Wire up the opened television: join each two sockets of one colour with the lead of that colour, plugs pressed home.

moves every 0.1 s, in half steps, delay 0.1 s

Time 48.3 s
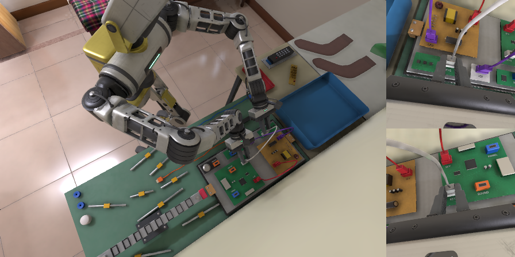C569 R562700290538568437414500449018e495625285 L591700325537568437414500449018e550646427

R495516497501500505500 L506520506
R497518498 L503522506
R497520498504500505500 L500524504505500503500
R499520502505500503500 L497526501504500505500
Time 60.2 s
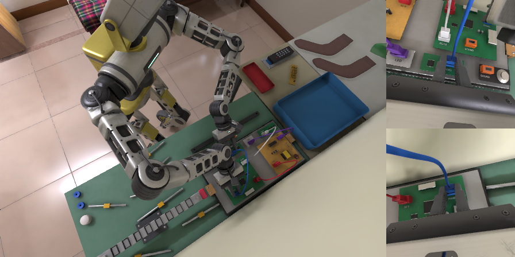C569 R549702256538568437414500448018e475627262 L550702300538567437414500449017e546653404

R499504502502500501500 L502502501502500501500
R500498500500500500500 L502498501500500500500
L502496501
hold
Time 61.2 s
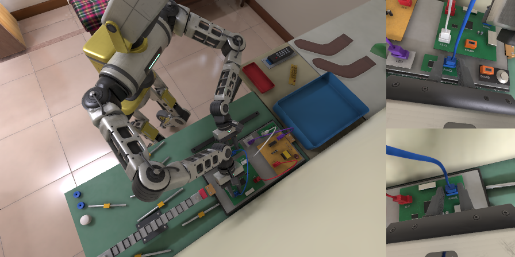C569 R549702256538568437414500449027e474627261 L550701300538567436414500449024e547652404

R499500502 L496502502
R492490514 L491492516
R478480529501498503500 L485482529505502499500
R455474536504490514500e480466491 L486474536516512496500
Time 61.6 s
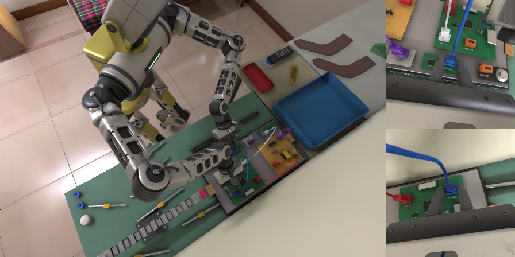C569 R548701258538568437414500448027e473625261 L549700303538567436414500449023e547651407

R435472536507482527500 L490474536530522492500
R419474531510474538500e445468472 L498476531541530489500
R410480526511470544500e435482469 L501480526544532489500
R408480522513468545500e435482473 L506482522546532490500
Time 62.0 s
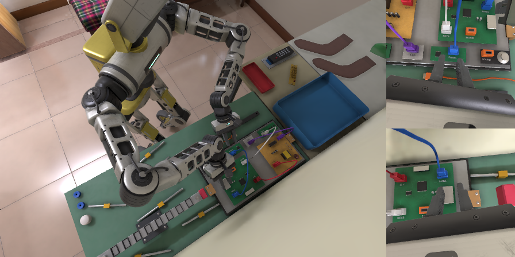C569 R536695265532576444422488438027e467619258 L547695309533577445408514463023e549641407

R410480523512466547500 L506486522546532490500
R409480525512466547500 L506484522544532489500
R410484523512468547500 L504488521544532489500
R413486521512468547500 L505490519547532488500
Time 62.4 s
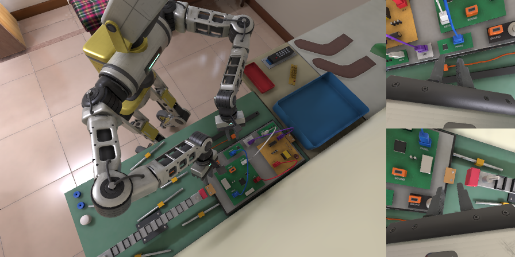C569 R517691270517589457446472421027e454615253 L548692314529589465404529492023e549630402

R414490519512466547500 L507492520547532488500
R416494516512466547500e476490497 L506496517544532489500
R420500513512468547500 L507502516544532489500
R427506510512468547500 L508508514545532487500
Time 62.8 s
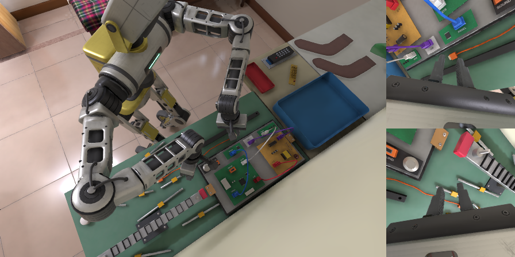C569 R498689274496594466478466409027e446613251 L549690318532594489409534525023e545624394

R431514506512468547500 L506512513545532487500
R436522502512468547500 L506518510544532489500
R441530498512468547500 L508526507544532489500
R448538493510468546500 L509534505544532489500
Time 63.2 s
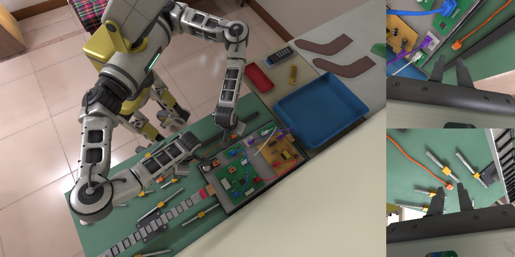C569 R484691275472591470511472404027e446614251 L551692321540591511422527556023e540623383

R452544490511468544500 L507538504544530489500
R456544488511470541500e530534504 L507538504542530488500
R460540488510472538500e525538501 L506536501538528490500
R470532492508478530500 L506528501530522492500
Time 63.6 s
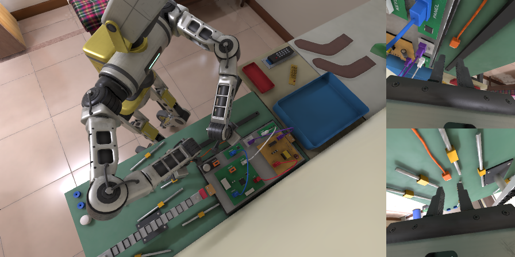C569 R472701273448579468542491410027e453622251 L553701322553579530441509580023e530631370

R480522495507486520500e513512501 L504520500520514493500e484532484
R489512496503492511500e510508503 L502510501509508496500e495526497
L500504500503502499500
hold
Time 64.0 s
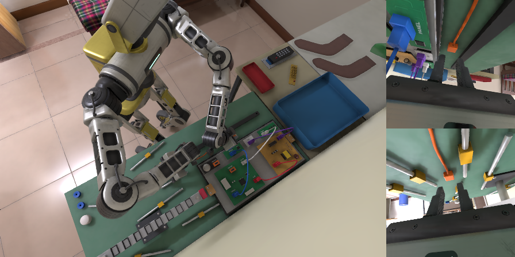C569 R468705271441573465551500414027e455624252 L553705322559573535449500586023e528635368

hold
R502512501 L500514500
R502524501498502499500 L500526500
R503526499 L500528500
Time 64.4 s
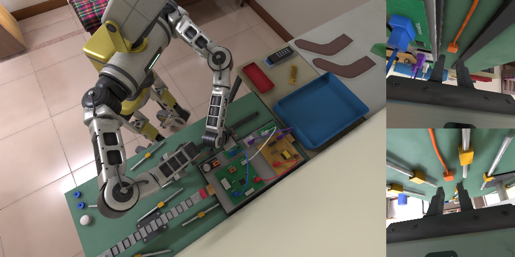C569 R468706272442573465552500414027e456625252 L553706322559573535449500586023e528636368

R502522501 L500522500e499522502
R500518500 L500518500e499520502
R500516500 L500516500e499520502
R500510500 L500508500e501512503
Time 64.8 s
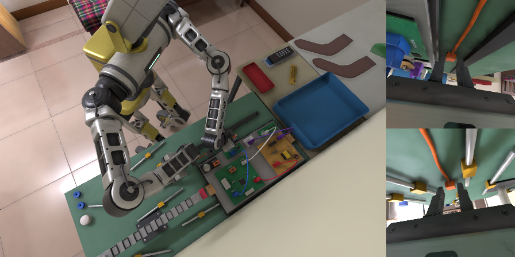C569 R469711272441573465551499414027e458627252 L553711322558573535449500586023e527640368

hold
L500500500
R500500500500500500473 L500500500500500500476
hold
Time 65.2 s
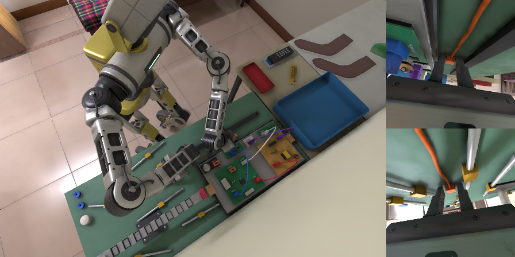C569 R469712272441573465551499414027e458628252 L553712322559573535449500586023e527642368

hold
hold
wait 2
R500482500 L500482500
R502464501501502498500 L500462500497498501500
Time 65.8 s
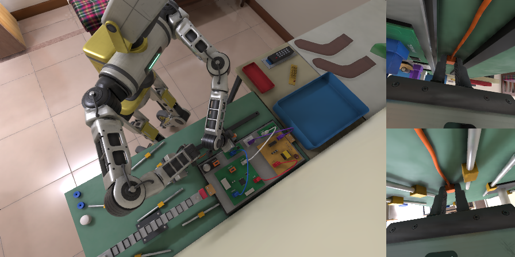C569 R469712272441573465551499414018e458628252 L553712322559573535449500586018e527642368

R508452502498510487500 L496448495484490504500
R514448504494518475500 L492444490473480507500
R519446507490524466500 L489442487463472511500
R523446509490528462500 L488444486459470511500
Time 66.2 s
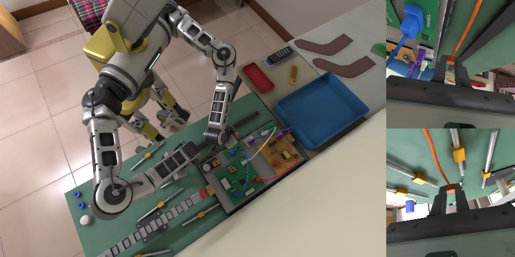C569 R471701272448579468542491410018e452623251 L552701321553580530440510580018e531635371

R525448508489530459500 L487446487456468511500
R525450508489530459500 L485448486456468511500
R525452508489530459500 L486450485458468512500
R524456510489530459500e462480501 L486456485458470512500
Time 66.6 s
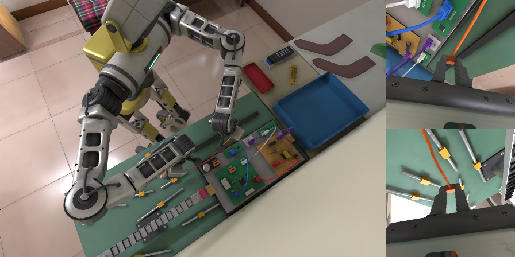C569 R476690274467590471517475405018e441619249 L549689317541590513423527557018e538628380

R527462509488530461500e472484500 L486462485459470511500
R529466510490530462500e479494499 L486468485457468510500
R529474510491530460500e483494501 L483478481456468511500
R531482511489528459500e492494502 L482486480456470511500
